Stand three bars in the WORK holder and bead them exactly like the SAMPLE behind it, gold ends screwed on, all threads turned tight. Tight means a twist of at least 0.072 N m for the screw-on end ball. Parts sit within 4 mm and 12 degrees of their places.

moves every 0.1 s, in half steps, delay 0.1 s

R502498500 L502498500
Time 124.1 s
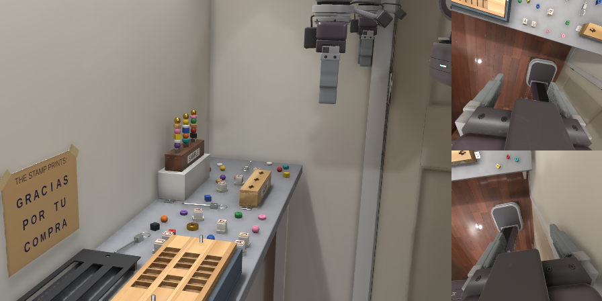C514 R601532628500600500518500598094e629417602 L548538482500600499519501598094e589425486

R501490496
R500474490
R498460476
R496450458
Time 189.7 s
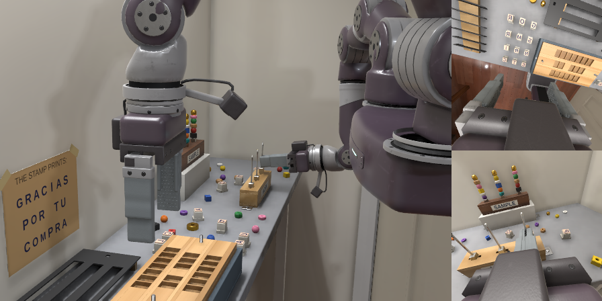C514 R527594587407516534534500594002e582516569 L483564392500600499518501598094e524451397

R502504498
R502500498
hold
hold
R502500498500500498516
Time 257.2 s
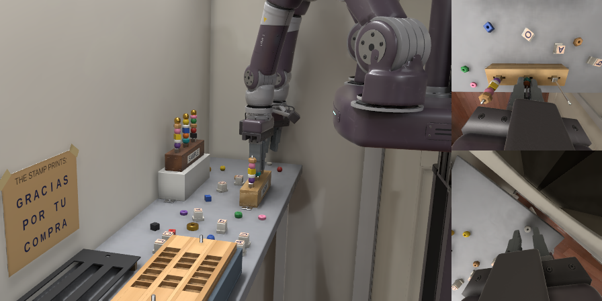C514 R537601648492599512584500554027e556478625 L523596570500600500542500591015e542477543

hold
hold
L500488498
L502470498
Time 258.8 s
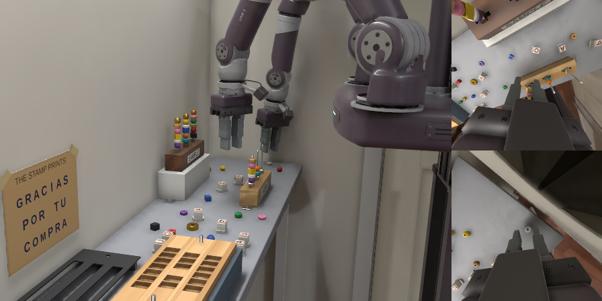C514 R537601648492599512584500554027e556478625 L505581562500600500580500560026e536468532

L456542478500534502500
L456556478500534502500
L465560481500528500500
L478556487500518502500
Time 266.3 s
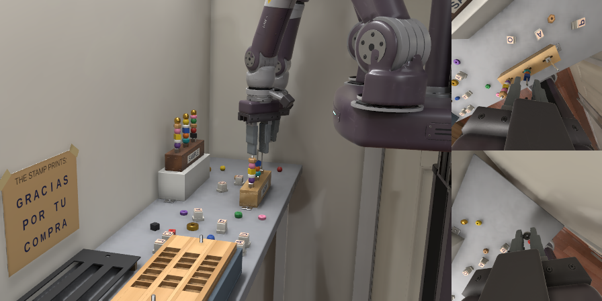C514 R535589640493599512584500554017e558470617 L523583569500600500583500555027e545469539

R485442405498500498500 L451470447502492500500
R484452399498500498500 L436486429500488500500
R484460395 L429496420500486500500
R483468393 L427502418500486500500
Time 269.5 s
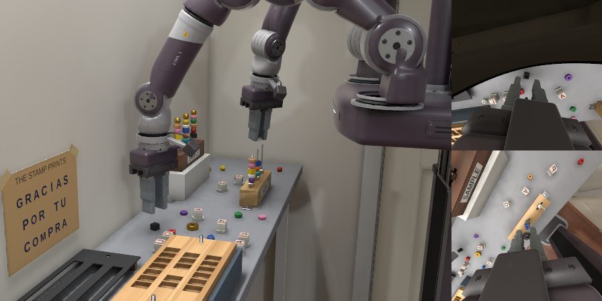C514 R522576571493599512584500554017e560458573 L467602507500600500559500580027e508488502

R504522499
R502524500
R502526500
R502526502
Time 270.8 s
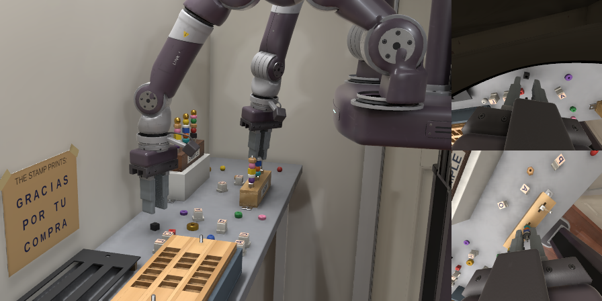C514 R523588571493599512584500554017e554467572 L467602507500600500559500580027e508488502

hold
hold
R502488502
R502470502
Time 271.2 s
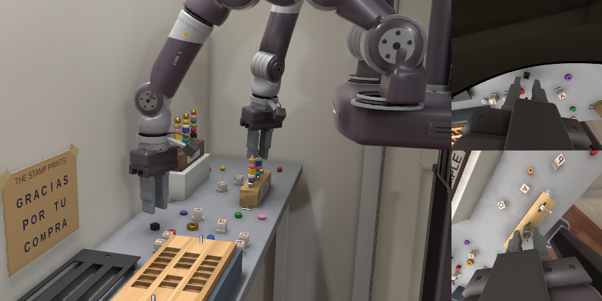C514 R523588571493599512584500554026e554467572 L467602507500600500559500580027e508488502

R501456506
R496452515
R486460539499500496500
R475476571497500494500
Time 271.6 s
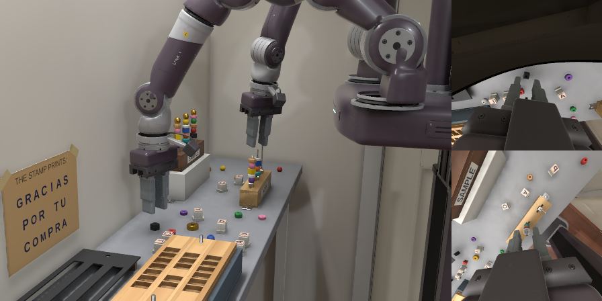C514 R522578574493599511584500554026e558461574 L467602507500600500559500580027e508488502

R468494592495500493500
R465504599495500495500
R465512601497500496500
R465518599497500496500
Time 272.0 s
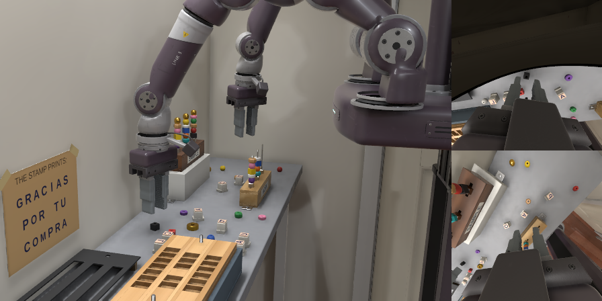C514 R513578596498600507584498554026e550461588 L467602508500600500559500580027e508488502

R464524597495500497500
R466532594496500499500
R467546590496500501500
R468558584496500501500
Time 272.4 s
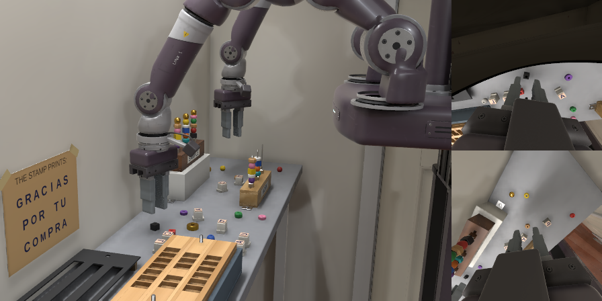C514 R506584614500600502584498554026e544467599 L467602508500600500559500580027e508488501

R476562568498500500500
R485560545500500502500
R493548523500500502500
R499532508
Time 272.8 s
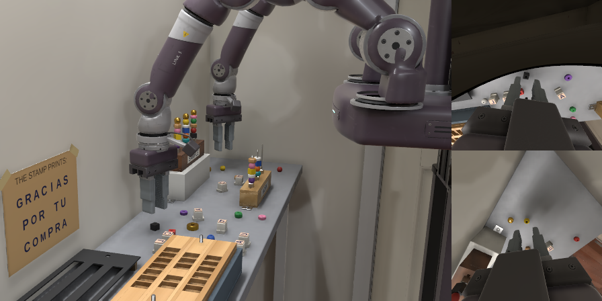C514 R501597627501600500584500554026e537481610 L467602508500600500559500580027e508488501

R500518500
R500508500
R502504500
hold
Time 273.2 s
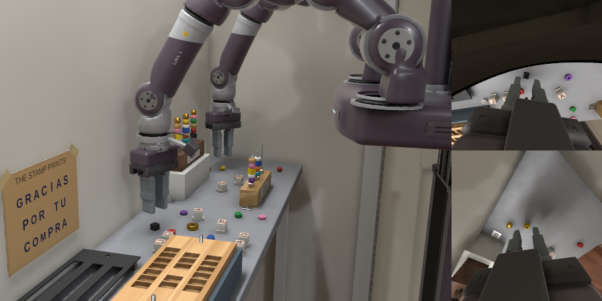C514 R501601628500600500584500554026e535485611 L467602508500600500559500580027e508488502

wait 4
R502498498
hold
hold
hold
R500506498
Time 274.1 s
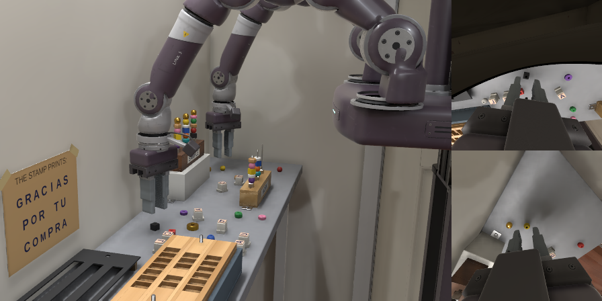C514 R501601628500600500584500554026e535485611 L467602508500600500559500580027e508488502

R502518500
R502530500500502502500
R502536500
R502532500
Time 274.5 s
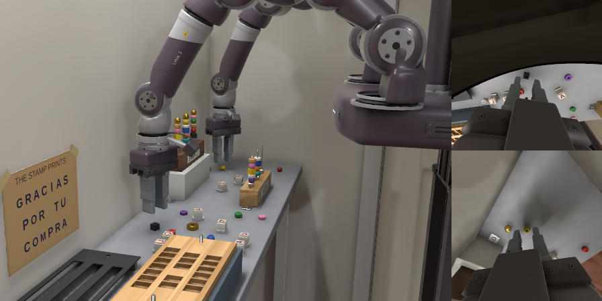C514 R501606628500600500585500553026e534489612 L467602508500600500559500580027e508488501

R502524500500500500500
R502514498
R502506498
hold
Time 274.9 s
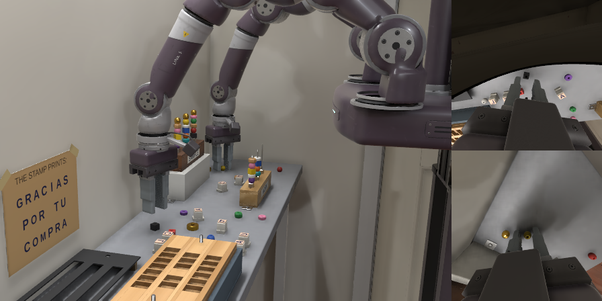C514 R501611628500600500585500553026e533494613 L467602508500600500559500580027e508488501

R502500500
R502498500500500500483
hold
hold
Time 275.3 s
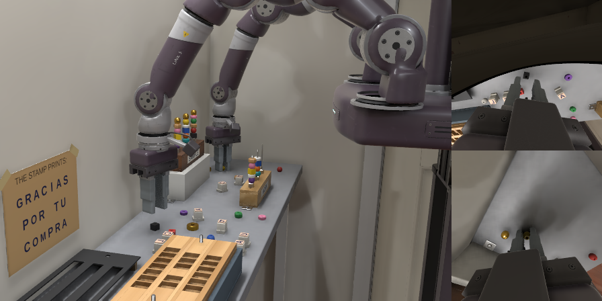C514 R501612628500600500585500553015e533494613 L467602508500600500559500580027e508488502

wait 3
R502478500
R502454498
R506428487
R510408474
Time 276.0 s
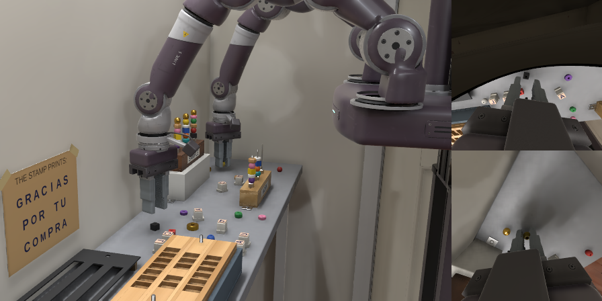C514 R501607628500600500585500553015e534490612 L467602508500600500559500580027e508488502

R516404459
R524410444
R528424431
R532434420
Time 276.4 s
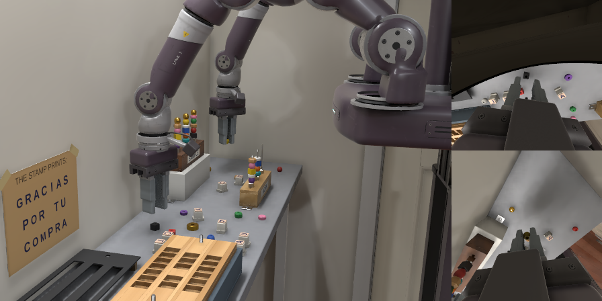C514 R504587619499600501585501553015e541472604 L467602508500600500559500580027e508488501

R535446412
R536456407
R538466405
R539474401
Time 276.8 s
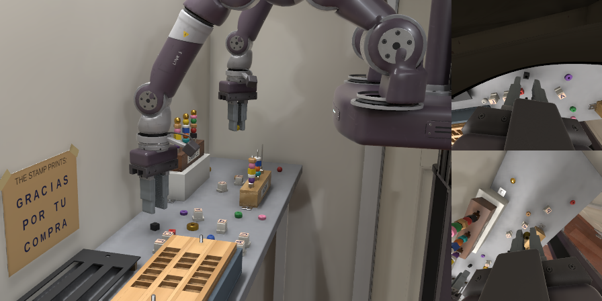C514 R512574598499600501585500553015e552458589 L467602508500600500559500580027e508488502

R539484401
R538492405
R532500422
R523506442
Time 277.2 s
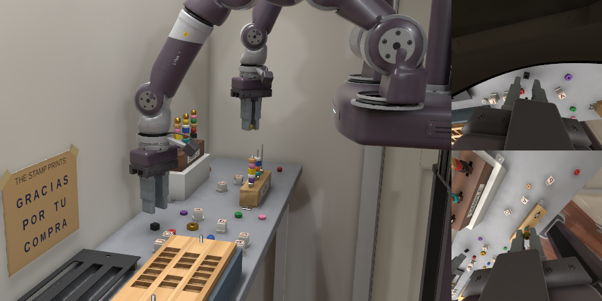C514 R519571580499600501585500553015e556455581 L467602508500600500559500580027e508488502

R515510463
R509512480
R507512491
R504510497
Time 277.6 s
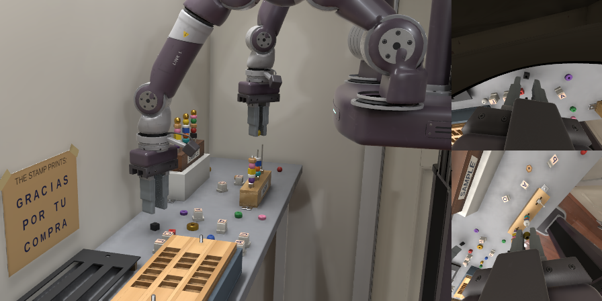C514 R523573571500600500585500553015e557456576 L467602507500600500559500580027e508488502

R502506500
R502504500
R502502500
R502502500
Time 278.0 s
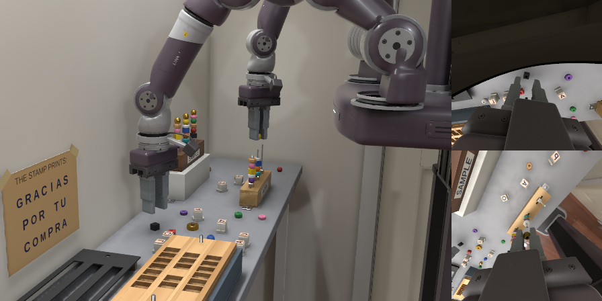C514 R523575570500600500585500553015e555457576 L467602508500600500559500580027e508488502

hold
hold
hold
L502506500
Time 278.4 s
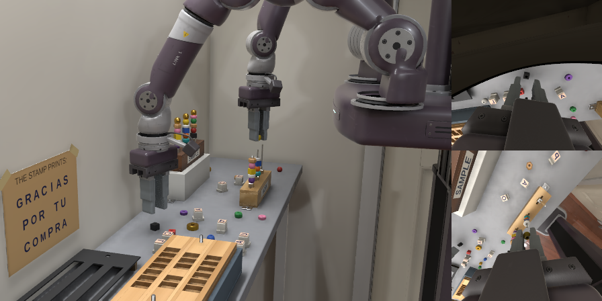C514 R523576570500600500585500553015e555457576 L467602508500600500559500580027e508488502

R502500500 L500516500500502502500
R502510500 L500530500500504502500
R504522501 L502538500
R502526502 L502532500
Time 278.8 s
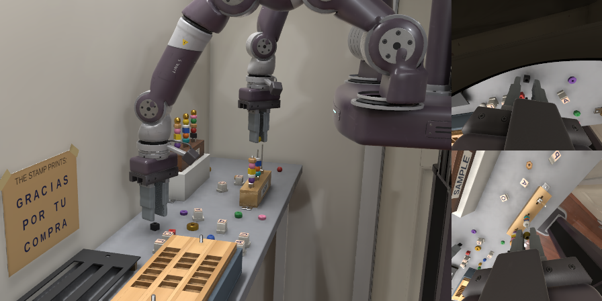C514 R523578570500600500585500553015e554458576 L467607507500600500561500579027e507491502

R502526500 L502522500
R502526500 L502514500
R504526499 L502508500500500500483
R502520500
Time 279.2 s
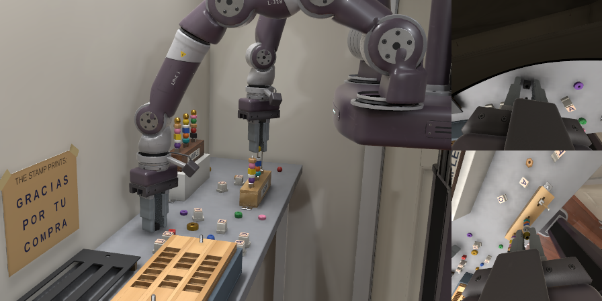C514 R523584570500600500585500553015e551462575 L467612507500600500561500579022e505496502

R502512500
hold
R502500502
hold
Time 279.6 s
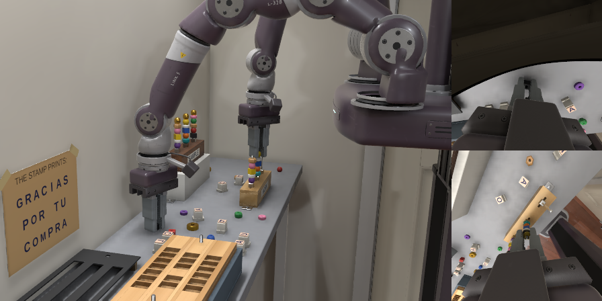C514 R523586570500600500585500553015e549464575 L467612507500600500561500579014e505497502

hold
R502498500500500500511 L502480502
R502496500 L505458503
R502480500 L512432512500502500500
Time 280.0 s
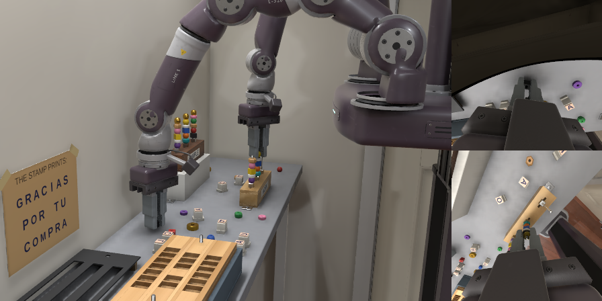C514 R523586570500600500585500553026e548464575 L467609508500600500561500579014e506495502

R505464503 L522414527500504500500
R509460519 L535412543500506500500
R516464538 L547420555500508498500
R524476565 L553434567500508498500
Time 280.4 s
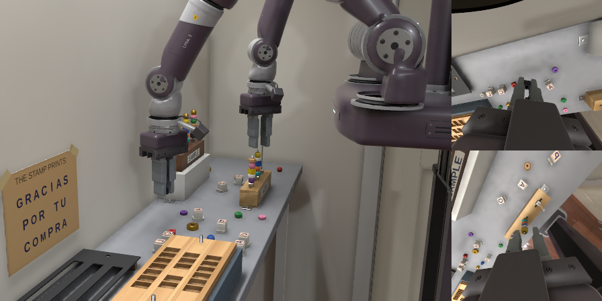C514 R524579573500600500585501553026e553460576 L472592514499600500563501577014e512480505

R532490588 L556444572500508498500
R535502598502500500500 L560454576502508498500
R537510597 L563460579502510498500
R537516597 L565466579502510498500
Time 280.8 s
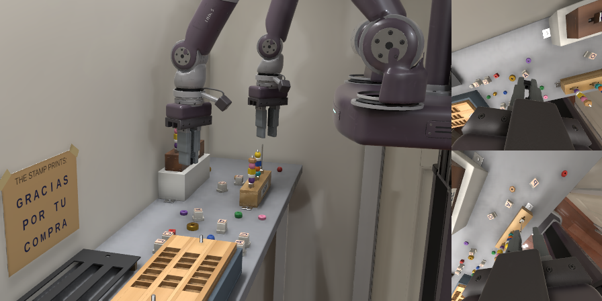C514 R531578592499600499585501553026e557456587 L484581530499600500568501573014e523469513

R537522595 L565470581502510498500
R537530593 L565474581500510498500
R534538592 L567478581500510500500
R531550584 L567482583502510500500
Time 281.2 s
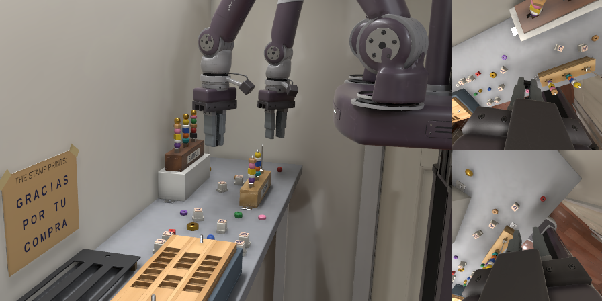C514 R538584613500600499585501553026e558460601 L498575548499600499574501568014e532463522

R528560575e480550578 L567486583502510498500e522500523
R522560551e485530545 L567490583502510498500e535500543
R512552528e486546541 L567492583502510498500e518500528
R506536513 L569496580502512498500
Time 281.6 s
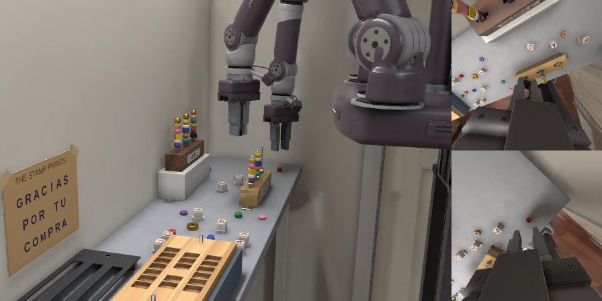C514 R543596627500600500585500553026e555470616 L512572567499600500578501562014e541462531

R503520504 L565500579502510500500
R504510499 L554506564502508500500
R502506500 L542508546502506500500
L527510528502504500500
